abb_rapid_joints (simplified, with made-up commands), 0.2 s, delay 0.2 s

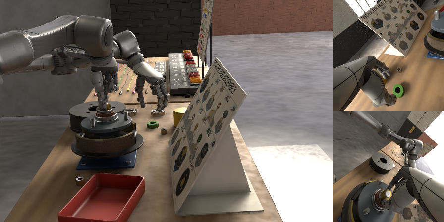R joints 96 51 -71 105 116 -58 -17, 593 3 168, 0 0 -100, 2 100 0, 16, tips 15 30 134, 17 75 136, 7 48 71, -11 44 63. L joints 60 62 -44 105 71 -69 24, 709 256 80, -1 0 -100, -87 49 0, 54, tips 13 -15 134, 26 -86 136, 7 -86 135, -11 -43 71. Torso joints 544. Base. Camera 789 -1104 487, -2 95 -30, 100 1 -4
T_ROB_R: MoveAbsJ [96.3,51.3,-71.1,104.9,115.8,-57.6,-16.8], v10, fine, tool0;
T_ROB_R: g_MoveTo 15.6;
T_ROB_R: Set_thumb [15.1,29.6,134.3];
T_ROB_R: Set_index [17.0,75.1,135.5];
T_ROB_R: Set_middle [7.2,47.6,71.2];
T_ROB_R: Set_ring [-10.6,44.4,63.4];
T_ROB_L: MoveAbsJ [59.6,61.7,-44.3,105.0,71.0,-69.5,23.6], v10, fine, tool0;
T_ROB_L: g_MoveTo 54.4;
T_ROB_L: Set_thumb [12.8,-15.4,133.7];
T_ROB_L: Set_index [25.7,-86.4,135.6];
T_ROB_L: Set_middle [7.3,-85.6,135.2];
T_ROB_L: Set_ring [-10.8,-43.0,71.2];
Set_torso [544.3];
Set_base [0.0,0.0,0.0];

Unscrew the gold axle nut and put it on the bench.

T_ROB_R: MoveAbsJ [106.2,55.2,-87.5,120.4,80.8,-49.8,50.2], v400, fine, tool0;
T_ROB_R: g_MoveTo 24.8;
T_ROB_R: Set_thumb [14.1,22.5,134.3];
T_ROB_R: Set_index [16.8,80.7,135.5];
T_ROB_R: Set_middle [7.2,47.1,77.0];
T_ROB_R: Set_ring [-10.6,43.3,69.2];
T_ROB_L: MoveAbsJ [59.7,61.6,-44.3,104.9,71.0,-69.5,23.6], v10, fine, tool0;
T_ROB_L: g_MoveTo 54.2;
T_ROB_L: Set_thumb [13.0,-15.7,133.8];
T_ROB_L: Set_index [25.6,-85.7,135.6];
T_ROB_L: Set_middle [7.2,-85.3,135.2];
T_ROB_L: Set_ring [-10.8,-43.0,71.3];
Set_base [0.1,0.0,0.0];
